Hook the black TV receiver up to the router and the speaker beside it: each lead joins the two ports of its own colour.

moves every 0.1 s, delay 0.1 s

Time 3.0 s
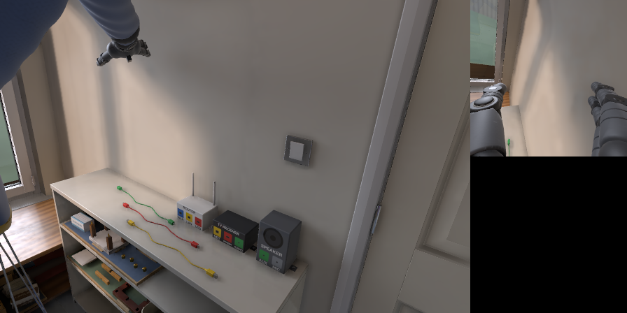C520 R394503531464523590585470542152t500408677i515590678m485590678e447464348

R498478500e502483497
R498478500e502483497
R498478500e502484497
R498479500e502485497
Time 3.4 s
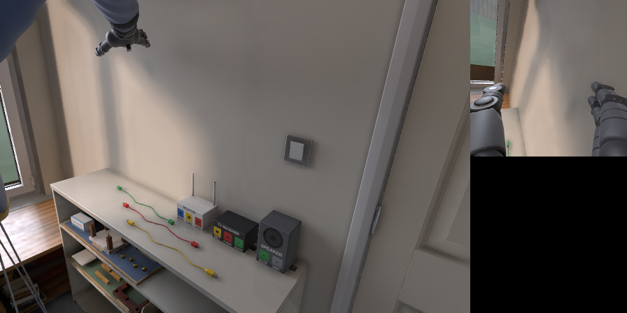C520 R394495531464523590585470542152t500408677i515590678m485590678e447455348

R498480500e503485497
R498483500e503485498
R498487500e504487499
R497493500
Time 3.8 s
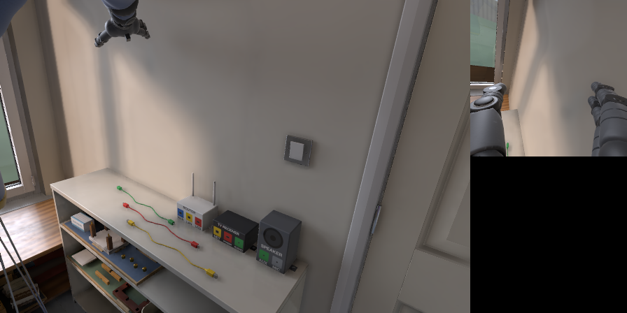C520 R394487531464523590585470542152t500408677i515590678m485590678e447446348

hold
hold
hold
hold
R498499500t500501500i500499500m500499500
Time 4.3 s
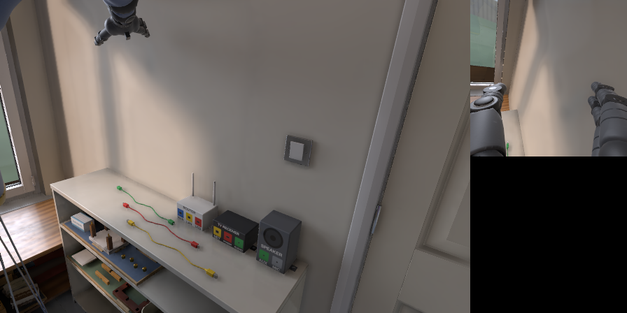C520 R394486531464523590585470542152t500408677i515590678m485590678e448444348

R499502499498502503500t500509500i500491500m500491500e508513496
R501506498495503507500t500512500i500488500m500488500e515522496
R503511497492505512500t500511499i500489499m500489499e520529496
R504515497490507516500t500508499i500490499m500490499e521533497
